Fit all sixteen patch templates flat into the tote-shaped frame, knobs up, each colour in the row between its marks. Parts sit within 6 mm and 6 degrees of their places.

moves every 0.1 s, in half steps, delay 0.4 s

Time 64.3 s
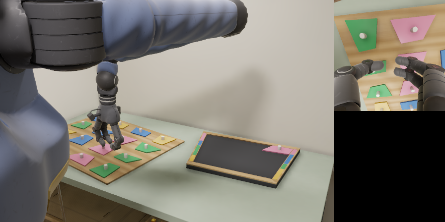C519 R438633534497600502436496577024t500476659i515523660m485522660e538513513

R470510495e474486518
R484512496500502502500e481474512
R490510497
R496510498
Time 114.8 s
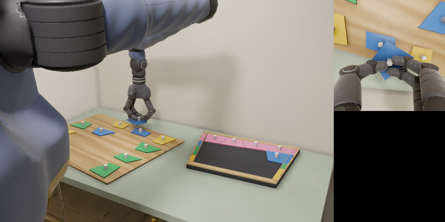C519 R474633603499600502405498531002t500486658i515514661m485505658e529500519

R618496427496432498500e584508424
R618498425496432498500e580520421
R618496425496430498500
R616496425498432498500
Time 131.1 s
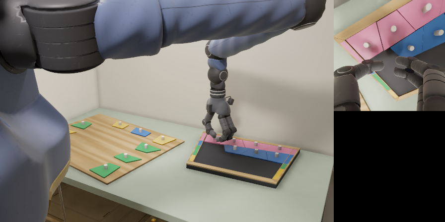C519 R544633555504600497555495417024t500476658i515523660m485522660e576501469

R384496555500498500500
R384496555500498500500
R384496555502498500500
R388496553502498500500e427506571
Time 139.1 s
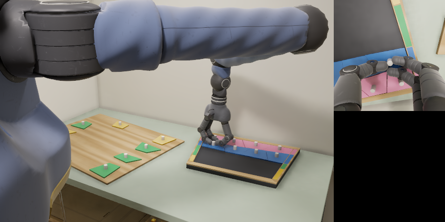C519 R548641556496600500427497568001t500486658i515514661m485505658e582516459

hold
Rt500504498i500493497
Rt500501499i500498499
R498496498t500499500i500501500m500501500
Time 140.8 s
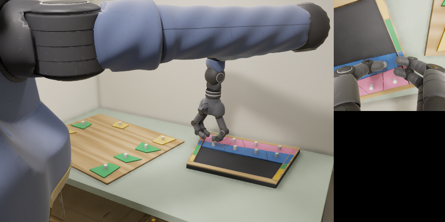C519 R536634553496600501431496572024t500476658i515523660m485522660e581514459

R363498463500520502500e470506557
R367498463500518502500e464502563
R375496466500518502500e462510561
R385496467500516502500e460506560
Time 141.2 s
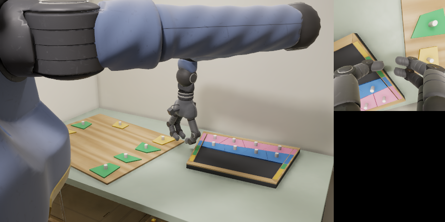C519 R508633546497600503442496582024t500476658i515523660m485522660e577516467

R400498470500514502500e460486558
R420498476500512502500
R437500482500510502500
R453506483498506502500
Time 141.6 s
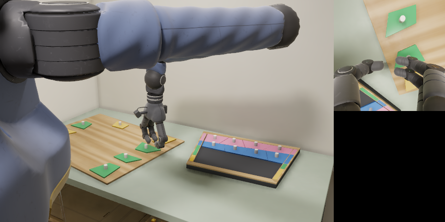C519 R480633538497600503455496589024t500476658i515523660m485523660e568516482

R471508491500504502500e484498519
R482510496
R490512497
R496514496
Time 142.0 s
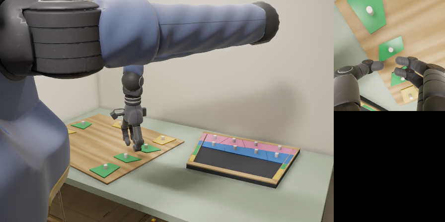C519 R464634533497600503462496593024t500476658i515523660m485523660e561516492

R498510498
R498506500
hold
R498498498
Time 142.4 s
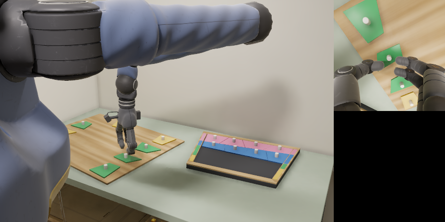C519 R461637533496600503463495593024t500476658i515523660m485523660e559516494

hold
hold
hold
R498506498t500505500i500495500m500495500
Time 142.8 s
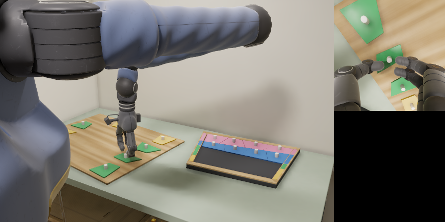C519 R461638533496600503463495593024t500476658i515523660m485523660e559517494

R498516498e498508500
R498522498i500495500m500495500e496508502
R498520498t500503500i500495500m500495500e500512498
R498514498t500503500i500495500m500495500
Rt500503500i500495500m500495500
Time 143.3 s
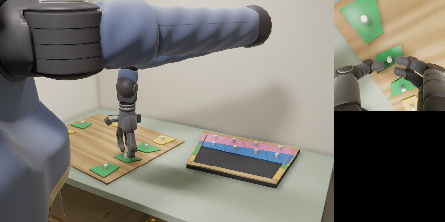C519 R461640533496600503463496593018t500479658i515520660m485520660e559518494

Rt500503501i500501500m500495500
Rt500503501i500501500m500495500
Rt500503501m500495500
Rt500499500i500499500m500500499
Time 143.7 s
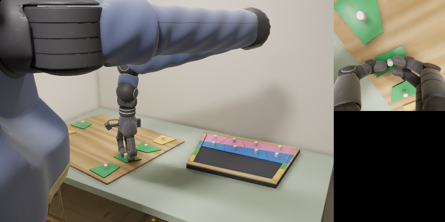C519 R461643533496600503463496593009t500483658i515515660m485514660e558519494

Rt500500499i500496498m500500499
Rt500502498i500495497m500499498
R498496498t500504497i500494497m500497498
R498484498t500504498i500495498
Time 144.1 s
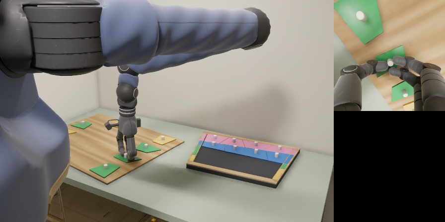C519 R461643533496600503463495593005t500486658i515517661m485509660e558519494

R502468498500498498500t500504498m500497499
R515454495500488498500
R533450493500474498500t500504498i500494498
R561464490500454498500e543474446
R584480488500436496500t500505498
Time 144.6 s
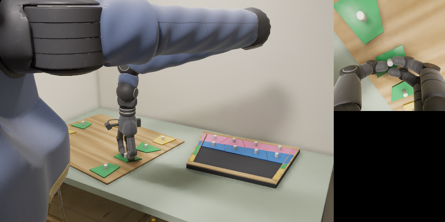C519 R462642533496600503463495593003t500486657i515515660m485507658e559517494

R594492485500430496500
R594494485500428496500i500493498m500499501e550490424
R592498485500428496500e546488424
R592498487500428496500
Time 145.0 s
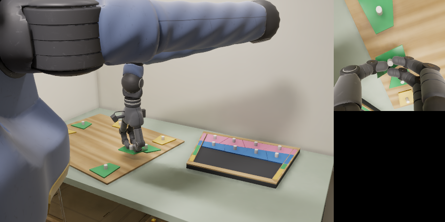C519 R472634531497600503440496580002t500486658i515515660m485506657e567512483

R592498485498428496500
R594492487501428494500t500506497i500492496m500499499
R594498485501428494500e531498431
R594498485498428496500e529492432
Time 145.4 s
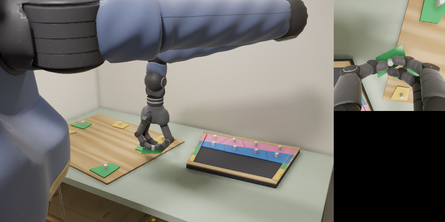C519 R492634528497600502407497538001t500486658i515515661m485505658e578510466

R592498487498428496500
R592496487498430496500
R592496485498430496500
R594496485498428498500
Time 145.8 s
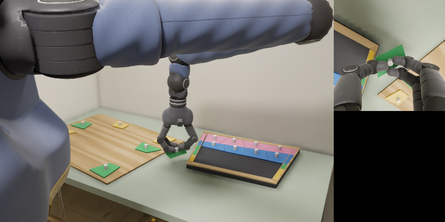C519 R513633526499600501401499484001t500487658i515515661m485504658e585509451

R594498485498428498500
R592498487498428496500e513500451
R592496487500428496500e508498457
R594494487498428498500
